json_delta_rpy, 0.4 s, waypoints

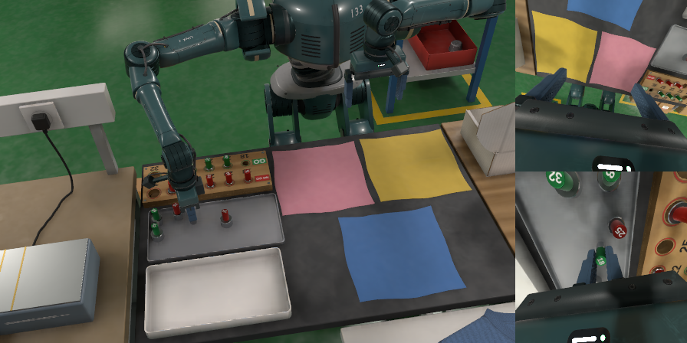R 445 -453 43, -1 0 -100, -99 -13 1, 16. L 416 23 314, 0 0 -100, 0 -100 0, 110. Base. Camera 1358 -334 1097, -70 5 -72, 15 99 -7

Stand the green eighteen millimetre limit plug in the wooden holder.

{"right": {"position": {"x": -0.1, "y": -0.1, "z": 11.8}, "grip": 0.09}, "base": {"forward": -0.1, "left": 0.0, "turn_left": 0.0}}
